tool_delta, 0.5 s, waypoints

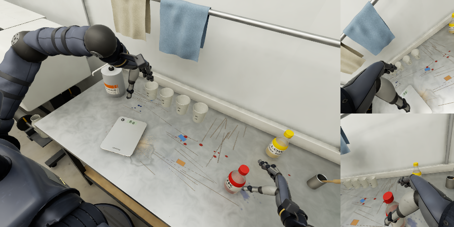R 324 605 273, -52 58 62, 66 -19 73, 96, tips 15 -12 123, 21 106 124, 4 106 125, -13 107 122, -28 104 102. L -87 398 494, 0 100 0, -54 0 -84, 96, tips 15 12 123, 21 -106 124, 4 -106 125, -13 -107 122, -28 -104 102. Camera 781, 3 73 68, 100 -4 0

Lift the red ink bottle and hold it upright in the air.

R425458525441536537500t500500500i500500500m500500500r500500500 L500500500
